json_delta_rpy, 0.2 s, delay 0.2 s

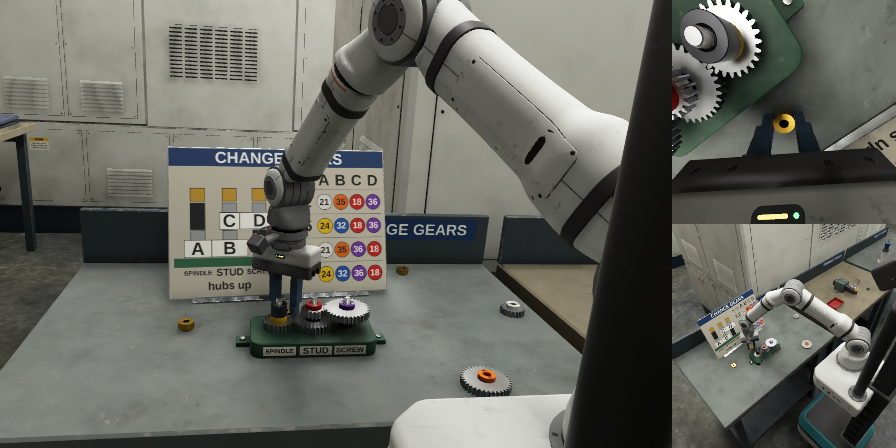R 602 286 877, -1 0 -100, 53 85 -1, 26. Base. Camera -316 355 1306, 95 -16 -28, -15 -99 6

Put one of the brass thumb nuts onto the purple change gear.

{"arm": {"position": {"x": -7.7, "y": -8.1, "z": 38.3}, "rotation": {"roll": 0.0, "pitch": -0.1, "yaw": 3.7}, "grip": 0.16}}
